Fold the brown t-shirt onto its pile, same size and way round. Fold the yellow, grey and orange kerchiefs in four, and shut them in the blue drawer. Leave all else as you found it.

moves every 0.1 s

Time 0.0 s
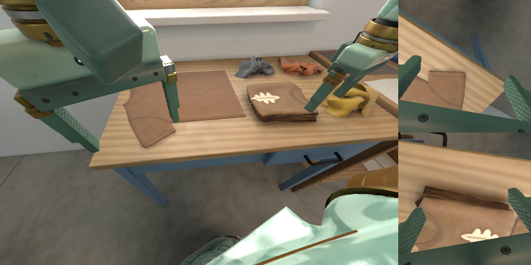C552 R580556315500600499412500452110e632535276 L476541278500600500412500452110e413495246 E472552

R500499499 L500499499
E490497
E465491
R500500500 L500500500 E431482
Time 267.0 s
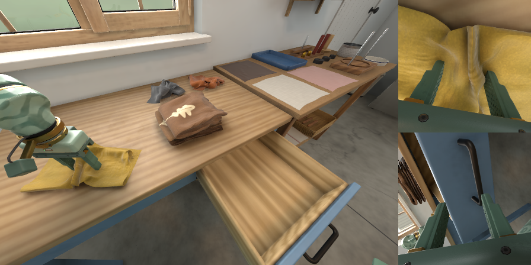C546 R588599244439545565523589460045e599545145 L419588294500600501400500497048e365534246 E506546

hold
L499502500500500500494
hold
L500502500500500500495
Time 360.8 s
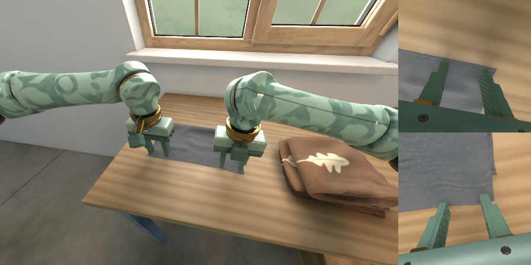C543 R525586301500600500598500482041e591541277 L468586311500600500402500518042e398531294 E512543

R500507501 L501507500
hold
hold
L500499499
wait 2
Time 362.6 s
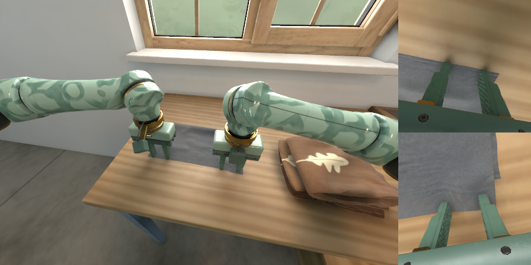C543 R525589302500600501598500482037e591544278 L469589311500600500402500518037e399533295 E512543

R498502500 L501502499
R498503500500500500494 L501502500499500500495
R498502500 L502502500
R499502500499500500495 L502502500500500500495
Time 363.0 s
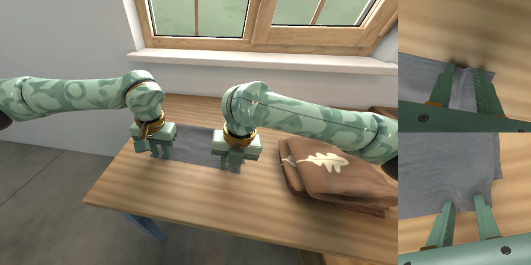C543 R524589302500600501598500481022e591544278 L469589311500600500402500518022e399533296 E512543

R498503500
R498502500500500500495 L501503499500500499495
L501502499
R499503500500499500495 L501502499500500500495
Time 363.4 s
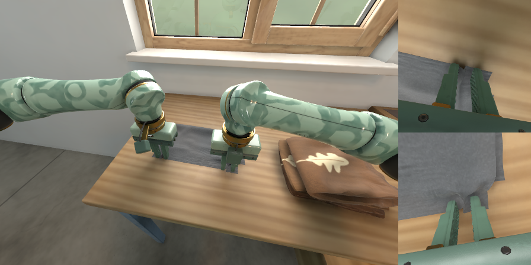C543 R523589302500600500598500481013e590544278 L470589311501600500402500518013e400533296 E512543

R498503500 L502502499
R498502499500500500494 L502503499500500500493
R497502500500500500494 L503503499499500500494
R496503500 L503504499
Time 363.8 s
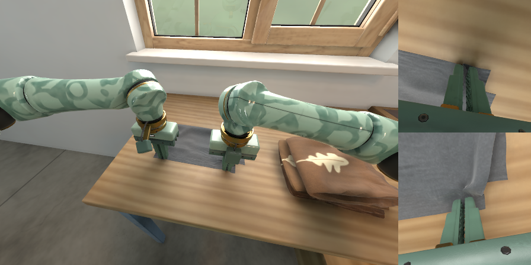C543 R522589302499600500598501482004e589544278 L471589311500600500402500517006e400533296 E512543

R497503500500500500495 L502503499
L501503499
hold
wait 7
R500501500 L500502500
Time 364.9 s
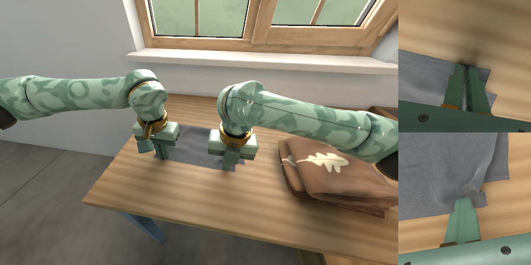C543 R522589302500600501598501482000e589544279 L471589311500600500402500518006e401533297 E512543

R500499501 L501500501
R500497502 L501497501
R500494503 L501495501
R500492503 L501493502500501500495
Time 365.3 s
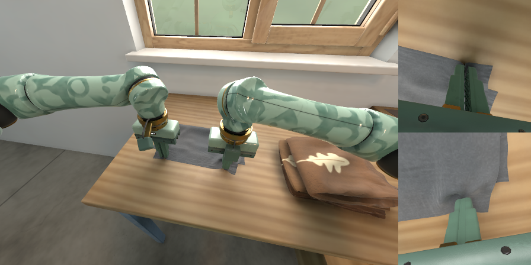C543 R522587303499600500598501482000e588543279 L472587311500600499402500518004e401532296 E512543

R501492502 L502492502
R501494501499500499500 L502494502
R500495501 L501496501
hold
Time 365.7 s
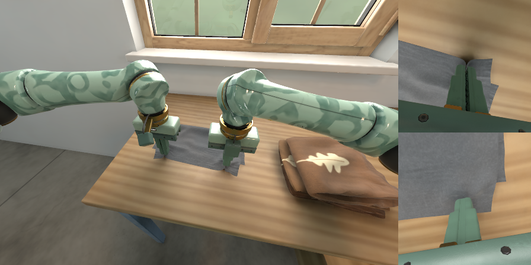C543 R522585304500600500598500482000e588540279 L472585312500600499402500518002e402531297 E512543

L500498500
hold
hold
L500500499
R500499499500500500540 L500499499
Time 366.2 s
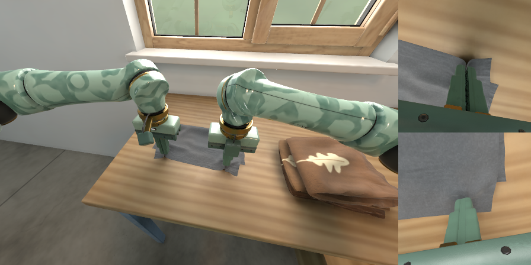C543 R522585304500600500598500482000e588540279 L472585312500600500402500518002e402530297 E512543

R500499499500500500540
R500499500500500500540
R500500500500500500513
hold
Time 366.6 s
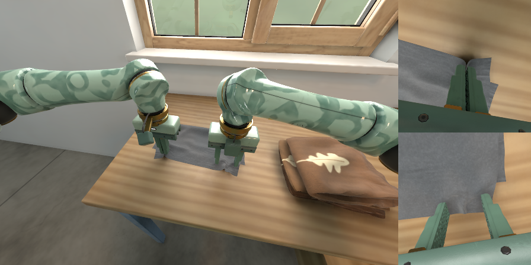C543 R522585304500600499598500482044e588540279 L472585312500600500402500518002e402530297 E512543

L501500499
R499499498 L502501499
L503502498
R499499498 L503502498501500500500
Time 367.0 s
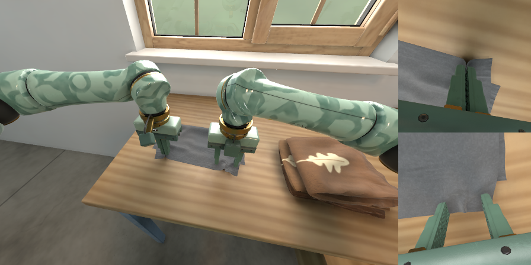C543 R522585303500600499598500482044e588540279 L473585312500600500402500518002e403531297 E512543

R499500498 L504502498
R499502498 L505503498
R500504499 L505503498
R500505499 L504502498
